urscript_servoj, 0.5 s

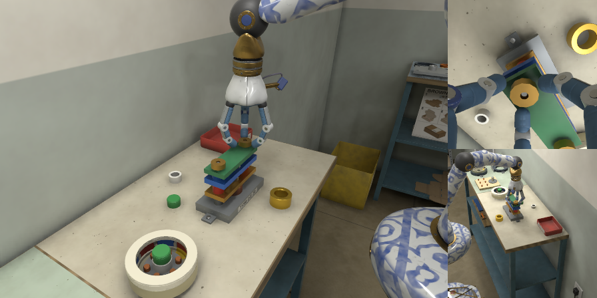R joints 17 26 33 91 -15 68 -100, 532 55 125, 1 -1 -100, -48 88 -1, 39, tips 0 -27 147, 23 13 146, -24 14 147. Torso joints 466. Base. Camera 252 610 431, 46 -75 -47, -86 -52 0
servoj([0.3054, 0.4472, 0.5728, 1.5867, -0.2649, 1.1808, -1.7479])
rq_move(186)
set_thumb([0.000, -0.027, 0.147])
set_index([0.023, 0.013, 0.146])
set_middle([-0.024, 0.014, 0.147])
set_torso([0.466])
set_base([0.000, 0.000, 0.0000])

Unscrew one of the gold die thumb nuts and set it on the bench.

servoj([0.1448, 0.4110, 0.3491, 1.5899, -0.1579, 1.1613, -0.7319])
rq_move(185)
set_thumb([0.000, -0.028, 0.147])
set_middle([-0.024, 0.014, 0.146])
set_base([0.000, 0.000, -0.0001])
